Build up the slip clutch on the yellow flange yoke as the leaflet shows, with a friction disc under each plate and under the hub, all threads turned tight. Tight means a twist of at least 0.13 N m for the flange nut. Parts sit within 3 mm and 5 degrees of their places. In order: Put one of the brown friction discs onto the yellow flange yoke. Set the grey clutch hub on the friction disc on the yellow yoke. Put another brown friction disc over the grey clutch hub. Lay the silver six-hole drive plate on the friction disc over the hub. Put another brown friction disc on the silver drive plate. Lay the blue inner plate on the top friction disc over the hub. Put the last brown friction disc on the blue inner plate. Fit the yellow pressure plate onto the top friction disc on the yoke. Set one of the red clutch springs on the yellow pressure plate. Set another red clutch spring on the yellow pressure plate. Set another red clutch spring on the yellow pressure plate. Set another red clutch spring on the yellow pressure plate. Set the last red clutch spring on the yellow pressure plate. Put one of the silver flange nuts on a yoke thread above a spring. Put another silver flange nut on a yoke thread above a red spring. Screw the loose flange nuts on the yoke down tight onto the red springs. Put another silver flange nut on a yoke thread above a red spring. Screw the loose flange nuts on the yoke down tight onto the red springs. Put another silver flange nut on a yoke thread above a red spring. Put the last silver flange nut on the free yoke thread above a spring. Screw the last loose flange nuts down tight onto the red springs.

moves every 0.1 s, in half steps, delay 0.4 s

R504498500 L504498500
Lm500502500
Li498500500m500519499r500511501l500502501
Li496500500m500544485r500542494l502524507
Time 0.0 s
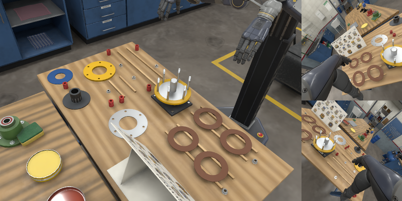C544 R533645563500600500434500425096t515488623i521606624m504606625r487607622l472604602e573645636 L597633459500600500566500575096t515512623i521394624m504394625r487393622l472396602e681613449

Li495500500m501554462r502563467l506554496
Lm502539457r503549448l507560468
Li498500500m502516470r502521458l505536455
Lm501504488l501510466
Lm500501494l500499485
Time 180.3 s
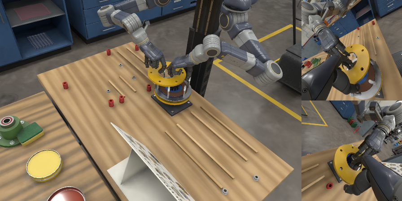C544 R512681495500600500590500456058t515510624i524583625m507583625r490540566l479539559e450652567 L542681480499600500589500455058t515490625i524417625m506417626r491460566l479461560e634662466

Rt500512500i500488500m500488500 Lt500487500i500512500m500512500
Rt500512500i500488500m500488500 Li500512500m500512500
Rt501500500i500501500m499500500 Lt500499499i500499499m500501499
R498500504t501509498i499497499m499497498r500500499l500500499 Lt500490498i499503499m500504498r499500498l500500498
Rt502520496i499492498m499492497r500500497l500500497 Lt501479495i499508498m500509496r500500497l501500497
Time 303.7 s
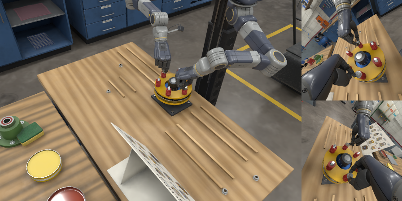C544 R525684497502600499517499401002t509534623i517558625m507545563r489543556l478542551e483637593 L544684464498600499589502454000t509446616i518457622m506455563r490457556l478459551e639653474

Lt504514507i500485506m500501500r500499499l500499500
Ri507467482 Lm500502503r500501502l501501502
Li501487505m500502505r500502504l501502504
Lt503507503m500501505r500502505l501502504
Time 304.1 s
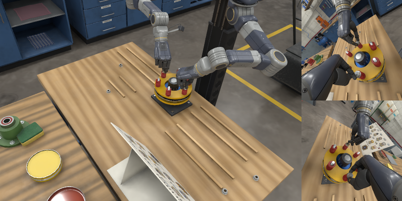C544 R525684497501600499517499401003t512534624i517559625m507545563r489543556l478542551e483637593 L545684464497600499589502454000t508448618i520466617m506453561r490456554l478458549e639653474

Rt496529484i507465479 L500498504i502488506m500501504l501501503
Rt490505499i505478486 Lt503506502i502490505r500500502
Rt490502501i502488492 Ll500500501
Rt491502501 Lm500500501r500500501
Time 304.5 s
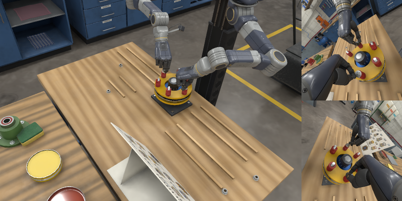C544 R526684497502600499517498401000t525542621i516557624m507545562r489543556l478542551e483637593 L545684464498600499589502454000t508454622i520463617m506455563r490457556l478458551e638652474

Rt490501502i501487490
Rt491501502i501487489 Lt502505502l501501501
hold
Rt490497504i499491492m500501499r500501498l500501498 Lt502506502i502492504
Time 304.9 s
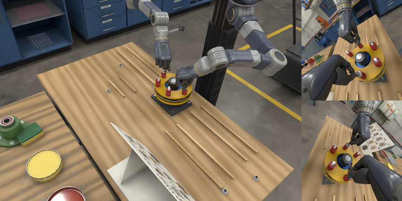C544 R525684498502600499517499401000t531564610i519539617m507545562r489543556l478542551e483637593 L545683464498600499589502454000t508456623i520460618m506456567r490458559l479459554e638652474

Rt486468517i492522507m499500500r501500500l501500500 Lt502509502i502489504m500500502r500501502l500500501
Rt486472516i492519506m499499512r501497510l501497509 Lt502516502i501477506m500500505r500502503l500500504
Rt487479511i492519506r500497511 Lt502517501i501471505m500500506r500502504l500501504
R498502500i492518505 L500500502t502511500i498472505
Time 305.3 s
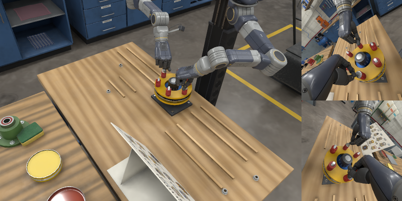C544 R526684497501600499517499401000t532564611i520539616m507545562r489543556l478542551e483637593 L545683464497600499589502454000t508458624i520459619m506456568r490458560l479460555e638652474

Rt491489503i492517504 L498502500i496480503r500500502
Rt491486504i491518504 Lt502501499i497496501l500500501
Rt492487504i491522504 Li499502501r500499501
R498502502t493490504i491518504m500499498r500500499l501500499 Lt502500499i499504500
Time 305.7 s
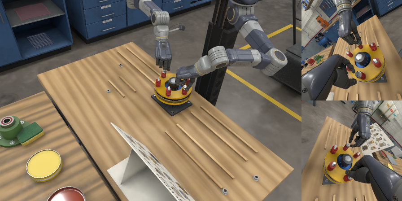C544 R526684498501600499517499401000t529551623i518546617m506544573r490540565l479539559e483637593 L545683465498600499589502454013t510475626i522437623m506456573r490460564l479461559e638652474

Rt493492504m500500497r500500497l501500497 Li498503500
Rt497506499i496498500m500500497 Lt501499500
Rt499524489i500479493m500500497r500500497l500500498 Lt501499500
Rt501531483i502471488l500500498
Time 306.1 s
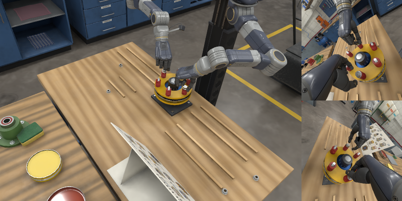C544 R526683497502600499517499401000t526547624i517555619m506544574r490540566l478539560e483637593 L545683464498600499589502454020t512477625i518428625m506456574r491460566l479461560e638652474

Rt499516490i502482493l500500499 Li499501500
Rt493492500i497497500m500500502r500500502l500500501 Lt501500500
Rt491472505i494512504m500500504l500500503
Rt490470506i496516504m500499503
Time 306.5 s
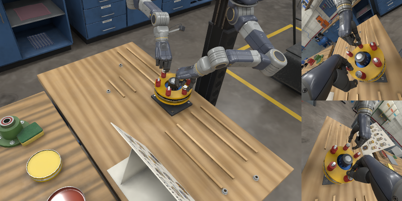C544 R526684497502600499517499401000t525553622i516559621m506544570r490540563l479539557e483637593 L545683464498600499589502454018t514476624i516430625m506456574r491460566l479461560e638652474

Rt491474505m500500502r500500502
Rt494488501i498506501m500500501r500500502l500500501
Rt498495500
Rt499499499i499500500
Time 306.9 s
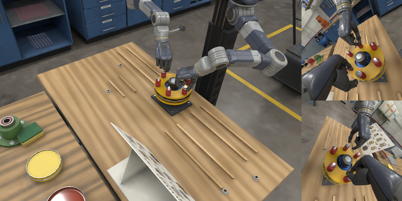C544 R526684497501600499517499401000t524541623i516561623m506543572r490540564l478539558e483637592 L545683464497600499589502454018t515476624i515431625m506456574r491460566l479461560e638652474

R498500502500500502500t499500500 L511500511500500498500
R490500501502500504500 L519504521502500496500
R492500501 L517504519502500496500
hold
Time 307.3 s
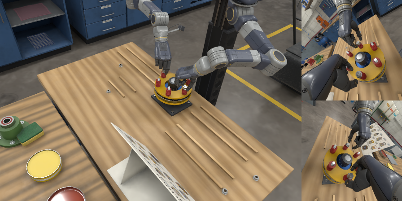C544 R525684497501600499517499401018t517523625i514571625m506543574r490540566l478539559e483637593 L545683464498600499589502454018t515476624i515431625m506456574r491460566l479461560e638652474

hold
hold
R500498504498496500500t499501499
R500498504498492500500 L500498502498498500500
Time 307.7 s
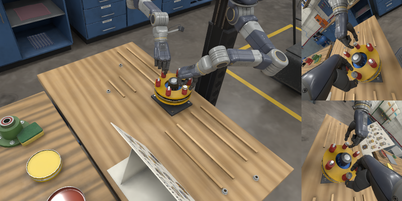C544 R524684497500600500517500401018t516523625i514571625m506543574r490540566l478539559e483636592 L548684467500600500589500454018t515476624i515431625m506456574r491460566l479461560e640653475

R500498502500488500500 L500498502498494500500
R500498502500486500500 L500498502500492500500
R500500502498484500500 L500500502500494500500
R500500504498482500500 L500500502500494500500
R500500504500482500500 L498500502500492500500
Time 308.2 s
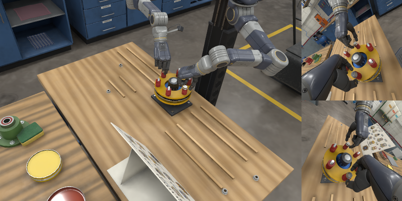C544 R524684497500600500521500402017t515524624i514571625m506543574r490540566l478539559e483637593 L548684467500600500590500455018t515476624i515431625m506456574r491460566l479461560e640653475

R500498504500484500500 L498500502498492500500
R500498504500488500500 L500498502498494500500
R500498504500492500500
hold
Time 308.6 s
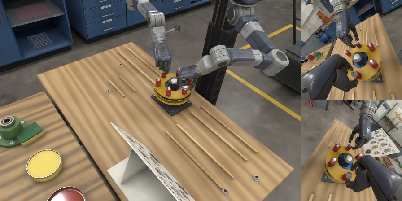C544 R524685497500600499533499406017t515524624i514571625m506543574r490540566l478539559e483639593 L548684466500600500592500460018t515476624i515431625m506456574r491460566l479461560e641653475

R500500502500498500500
R500500502
hold
Rt500503500i499499500 Lt500496500i499502501
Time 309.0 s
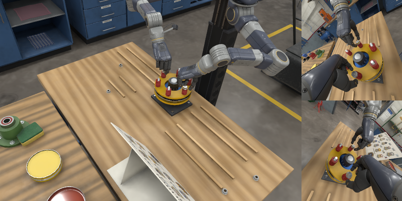C544 R524684497500600500541500409017t515524624i514571625m506543574r490540566l478539559e483640592 L547684466500600499593500464018t515476624i515431625m506456574r491460566l479461560e642653476

Rt500504500i499498500 Lt500495500i499503501
Lt500495500i500505500
Rt500504500i499498500 Lt500495500i501507500
Ri499498500 Lt500496500i501507500
Rt500503500 Lt500496500i501506500
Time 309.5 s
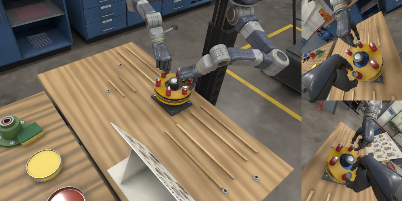C544 R524685497500600500541500409017t515525624i514571625m506543574r490540566l478539559e484640592 L547684466500600499593500464017t515475624i515431625m506456574r491460566l479461560e642653476

Rt500503500i499502499 Lt500496500i500501499
Rt500503500 Lt500494498i501509497
Rt500499500i499502500 Lt501493497i501510497m500500498r500500499l500500499
Rt501506498i500494499m500500499r500500499 Lt501492497i502511497m500500497r500500498l500499498
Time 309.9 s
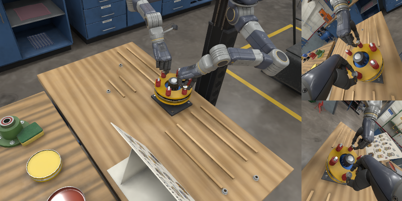C544 R524685497500600500541500409011t515530624i514569625m506543574r490540566l478539559e484640592 L547684466500600499593500464007t515469625i515437626m506456574r491460566l479461560e642653476

Rm500500498r500500498l501500499 Lt501491498i502512497r500500497
Rt500505499l501500498 Lt501490497m500500498l501499498
Rt500505499m500500499r500501498 Lt501488497i502513496m500500498l501500498
Rt500505498i499497499m500500499 L502500502t501487496i502514495r499499499
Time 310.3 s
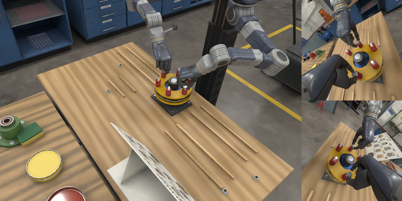C544 R524685497500600500541500409011t515531624i514571624m506543574r490540566l478539559e484640592 L547684466500600499593500464005t515467624i515439625m507456574r491460566l478461560e641653476

Rt500507498i499496499m500501499r500501499l500501499 Lt501486496i502515495m500500498r499499499
Rt500508498i499496499m500501498r500500499l500501499 Lt502485495i503517494r500499499l500500499
Rt501509498i500496499 Lt502483495r500500499
Rt501510497i500494499r500500499l500500499 Lt502482494i503518493r500500499l500500499
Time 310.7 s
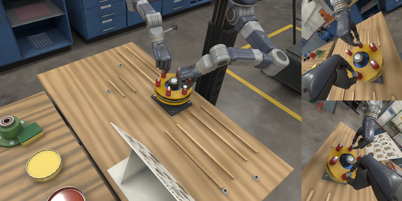C544 R524685497500600500541500409005t515534623i515564623m506543571r490541563l479539557e484640592 L547684466500600499593500464004t515467624i516440626m507456570r490459562l479460556e641653476

Rt501511496i501493498r500500499 Lt502481493i503520492m500500499r500500499
Rt501512496i501492498m500500499r500500499l500500499
Rt501514496i501491498r500500499 Lt502480492i504522491m500500499r500499499l500499499
Rt501515495i502489497 Lt502479492i504523491m500500499
Rt501516494i502488497r500501499l500500499 Lt502478491i504524490
Rt501518493i502487496m500500499 Lt503477491m500500499r500500499
Rt502519493i502486495r500501499 Lt503476490i504526488l501500499
Rt502520493i502485495 Lt503475490i503527488m500500499
Rt502521492i503484495m500500499r500500499l501501499 Lt503474489i504528487r500500499
Rt502523491i503482494 Lt504472488m500500499
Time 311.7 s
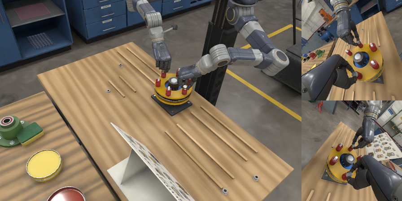C544 R524685497500600500541500409003t515535624i516562624m507544568r490541561l478540555e484640592 L547684466500600499593500464003t515466624i517440626m507456568r490458560l478459554e642653476

Li506529486l500500499
Rt503525490i503480492r500500499 Lt504471487i506530485m500500499r499499499
Rt503526489m500501499l500500499 Lt504470486i506531484
Rt503527488i504479491 Lt504469486i506532484m500500499
Rt503528487i504478490r499500499 Lt505468485i507533483r500500499
Rt503529487i504477490m500500499 Lt505467484m500500499
Rt504530486i505476489r500501499 Lt505466483i507534481l500499499
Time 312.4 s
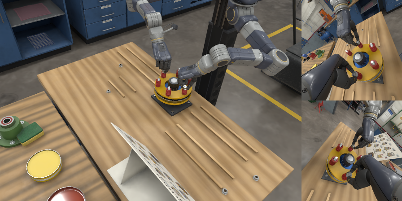C544 R524684497500600500541500409002t515535624i516561624m507544566r490542559l479541553e484640592 L547684466500600499593500464003t515466624i516441626m507456565r490458558l479459553e642653476

Ri504475488l500500499
Rt504532485i502474487 Lt505464482i507536480m500500499r500499499
Lt506464481i508537479
Rt505534483i505473487m500500499r500500499 Lt506463480i508538478l500500499
Rt505535482i504472486
Ri505471485l500501499
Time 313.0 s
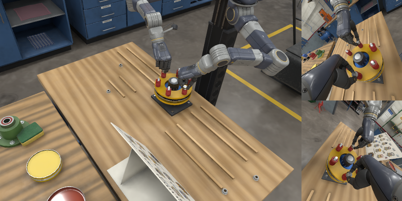C544 R524685497500600500541500409002t515535624i516561624m507545565r490542558l478541553e484640592 L547684466500600499593500464003t515466624i516441625m507456565r490458557l478458552e642653476

Rt506536481i505470484m500500499
hold
hold
Rt506537480r499501499
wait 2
R502500502500514500500e498488500 L500500502500512500500
R504500502500528500500 L500500502500526500500
R504500502500532500500 L500500502500532500500
R502500502500532500500 L500500502500532498500e471486484
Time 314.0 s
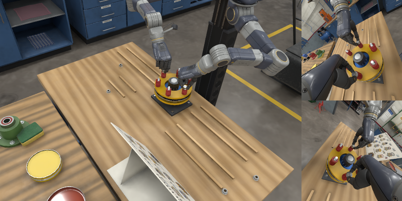C544 R524684497500600500541500409002t515535624i516561624m507544563r490543556l478542551e484640592 L547684466500600499593500464003t515465624i516440625m507456564r490457557l478458551e642654476

R502498500500532500500t510537480 L498500502500532498500
R502498500498532500500 L498500504500532500500t501464481m500499499r500500499
R504498500498534500500t513536481e503484490 L500500504500532500500
R504498500500532500500 L500500504500530498500
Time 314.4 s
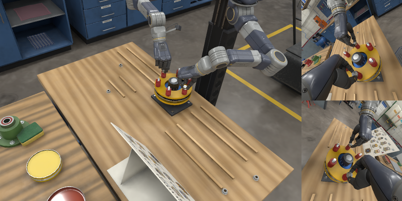C544 R524685497500600500529500404002t512536623i516560624m507544563r489543556l478542551e483637593 L547684466499600500588500452003t517465624i516440625m507456564r490457557l478458551e638653474

R502498500500518500500t516537480i506471485 L500498504500520498500
R502498502500506500500 Lt497464481
hold
Rt518537480
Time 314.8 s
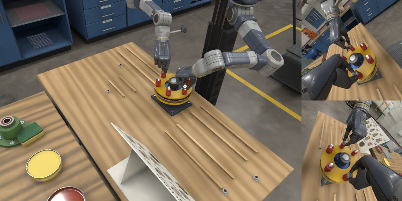C544 R525685497500600499505499400001t509536623i516560623m507544563r489543556l478542551e483635591 L547684466499600500574500432003t521465624i516441625m507455563r490457556l478458551e633651472

hold
Lt496464481
Rt519537480
hold
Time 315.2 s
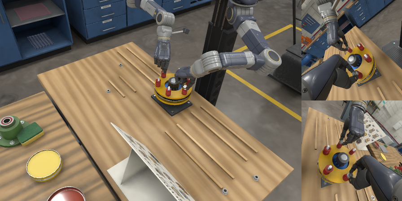C544 R525685497500600500494500400001t508536623i516560623m507544563r489543556l478542551e484634590 L547684466500600500565500424003t521465624i516441625m507455563r490457556l478458551e630650471

Rt519538479i505472486
hold
hold
Rt519538479 Lt496464481i508539477
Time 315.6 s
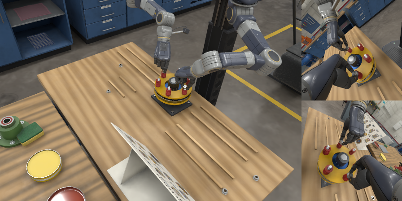C544 R525685497500600500494500400001t509536623i516560623m507544563r489543556l478542551e484634590 L547684466500600500565500424003t520465624i516441625m507455563r490457556l478458551e630650471

hold
hold
Rt520538478i505471485
hold
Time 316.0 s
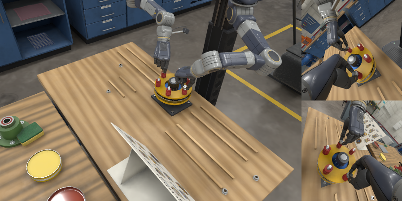C544 R525684497500600500494500400001t510536623i517560624m507544563r489543556l478542551e484634590 L547684466500600500566500424003t519465624i516441625m507455563r490457556l478458551e630650471

hold
Rt513527488i503481492 Lt497475489i505528487
Rt503507498i501495498 Lt499494498i501507498
Rt499499500i501501500 Lt501501500i500499500
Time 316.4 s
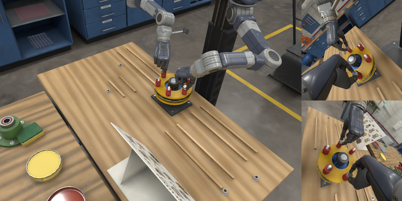C544 R524684497500600500494500400001t511536623i517560624m507544563r489543556l478542551e484634590 L547684466500600500566500424003t518465624i516440625m507455563r490457556l478458551e630650471

Rt500498500i501502500 L500500502498500500500t500502500i499497500
Rt500498499i500503500 Lt500502500i500497500
Rt502495500i500505501m500500501r500499501l500500501 Lt499504500i499495500m500500501r500500501l500500501
Rt503491500i499507501m500499505r500498503l501498503 Lt498508500i500491500m500502504r500502504l501501504
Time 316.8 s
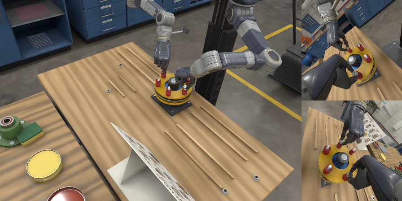C544 R525684497500600500494500400003t512534624i516561624m507544563r489543556l478542551e484634590 L547684466500600500566500424004t518467624i516440626m507455563r490457556l478458551e630650471

Rt504492501i499504501m500500506r501497504l501497504 Lt498506500i500494499m500503506r500501503l500501503
Rt503496501m499500506r500499506l500499504 Lt498504500m499500506r500502506l501502505
Rt501500500m499500506r500499504l500500503 Li500501500m499500506l500500503
R498498502t501501500m500500502r500500504 L502498504t499500500m500500505r500500504l500500503
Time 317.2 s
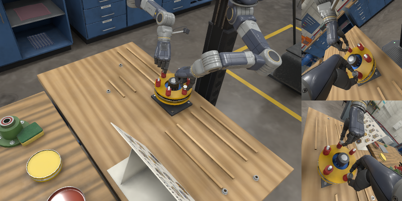C544 R525684497500600500494500400009t511530623i516564624m507544563r489543556l478542551e484634590 L547684466500600499566500424010t518470624i515436626m507455563r490457556l478458551e630650471

R496498502i499500500m500500502l501500502 L504496506m500500502r500500502l500500502
R496496504m500500502r500500502 L507496508m500500502r500500502
Rr500500502l500500502 Lr500500502
R498498504r500500501 Ll501500501
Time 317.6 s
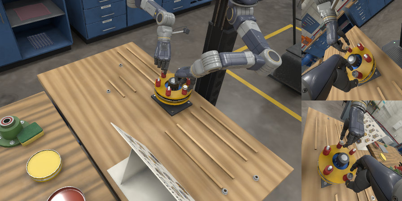C544 R525684497500600500494500400018t514523624i516569625m506544571r490540563l478540556e484634590 L547684466500600499566499424018t516476624i515430625m506456570r490460563l478460556e630650471

Rl500500501 Lr500500501
R500500502
Rl501499501 Ll500501501
hold
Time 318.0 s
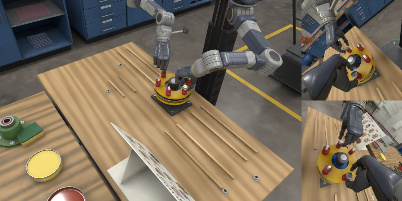C544 R524684497500600500494500400017t515524624i515569625m506543573r490540566l478540558e484634591 L548684467500600499566499424017t515476624i515431625m506457574r490460565l478460558e631651471

hold
L500498504500496500500
L500498502500492500500
L500500502500488500500e508498501
L500500502500484500500
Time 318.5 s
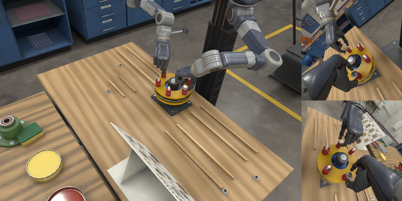C544 R524684497500600500494500400017t515524624i515569625m506543574r490540566l479539560e484634591 L548684467500600499565499424017t515476624i515431625m506457574r490460566l478461560e631651471

L500498502500484500500
L500498502500486502500
L500498502500488500500
L500500502500492500500
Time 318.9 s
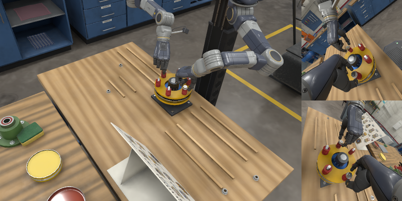C544 R524684497500600500494500400017t515524624i515569625m506543574r490540566l479539560e484634591 L547684467500600500571500429017t515476624i515431625m506457574r490460566l478461560e633651471

hold
hold
Lt500499500i500502500
Lt500496500i500505500
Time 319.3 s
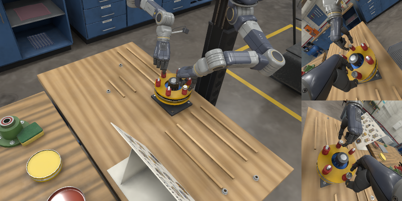C544 R524684497500600500494500400017t515524624i515569625m506543574r490540566l479539560e484634591 L547684466500600500577500436017t515476624i515431625m506457574r490460566l478461560e635651472

Li500505500
Lt500496500i500505500
Lt499497500i500505500
Lt499497500
Lt500497500i500500499
